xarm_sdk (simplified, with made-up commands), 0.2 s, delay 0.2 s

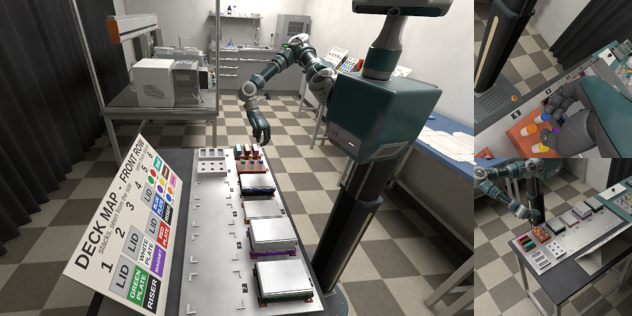R 219 -310 137, -1 5 -100, -25 97 5, 20, tips 15 30 124, 24 65 125, 6 65 125, -10 42 57, -22 41 51. Base. Camera 595 481 613, -27 -79 -55, -96 29 5
arm.set_servo_cartesian([218.6, -309.8, 137.0, 177.3, 0.0, -165.6])
arm.set_gripper_position(176)
arm.move_thumb(15.0, 30.0, 123.7)
arm.move_index(23.9, 65.0, 125.1)
arm.move_middle(6.4, 64.7, 124.9)
arm.move_ring(-9.8, 42.1, 57.0)
arm.move_little(-21.9, 40.8, 51.4)
base.move(0.0, 0.0, 0.0)

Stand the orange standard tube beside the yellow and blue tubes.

arm.set_servo_cartesian([209.3, -357.9, 206.2, 177.1, -0.1, -165.6])
arm.set_gripper_position(432)
arm.move_thumb(15.0, 14.8, 123.7)
arm.move_index(23.9, 79.1, 125.1)
arm.move_middle(6.4, 79.0, 124.9)
arm.move_ring(-9.7, 40.7, 63.8)
arm.move_little(-20.8, 39.2, 57.0)
